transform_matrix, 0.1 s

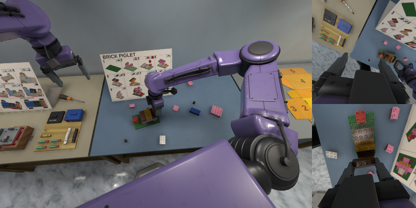R 429 -157 119, 0 -1 -100, 100 -4 0, 62. L 561 146 339, 0 0 -100, 0 -100 0, 94. Base. Camera 115 -26 695, 50 -21 -84, -38 -92 0
right matrix: 0.039 0.999 -0.003 0.429 0.999 -0.039 -0.012 -0.157 -0.012 -0.003 -1.000 0.119; gripper: 0.062
left matrix: 1.000 0.000 0.001 0.561 0.000 -1.000 0.000 0.146 0.001 0.000 -1.000 0.339; gripper: 0.094
base: 0.000 0.000 0.000

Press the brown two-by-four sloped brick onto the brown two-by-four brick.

right matrix: 0.080 0.997 -0.001 0.439 0.997 -0.080 -0.003 -0.148 -0.003 -0.001 -1.000 0.112; gripper: 0.052
left matrix: 1.000 0.000 0.000 0.560 0.000 -1.000 0.000 0.145 0.000 0.000 -1.000 0.339
